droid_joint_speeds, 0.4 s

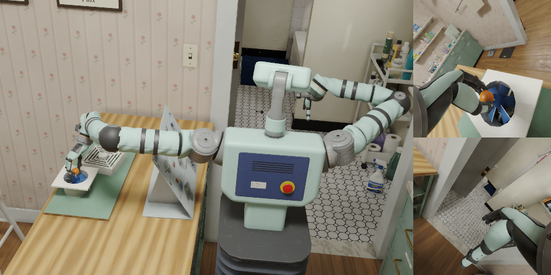R joints 101 77 -73 129 -133 95 -131, 445 -175 272, 0 0 -100, 100 0 0, 81, tips 13 -10 103, 18 89 104, 3 90 105. L joints -53 90 36 81 112 -118 171, 136 736 105, 0 0 -100, 89 -45 0, 20, tips 13 -23 104, 20 -56 105, 6 -56 105. Torso joints 271. Base. Camera -1337 172 1207, 85 3 -52, 7 -100 5

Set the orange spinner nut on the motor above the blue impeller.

[0.00, 0.00, 0.00, 0.00, 0.00, 0.00, 0.00, 0.00, 0.000, 0.000, 0.000, 0.000, 0.000, 0.000, 0.000, 0.000, 0.000, 0.04, 0.01, -0.06, -0.02, -0.01, 0.04, -0.02, 0.93, 0.000, 0.000, 0.000, 0.000, 0.000, 0.000, 0.000, 0.000, 0.000, 0.000, 0.000, 0.000, 0.000]
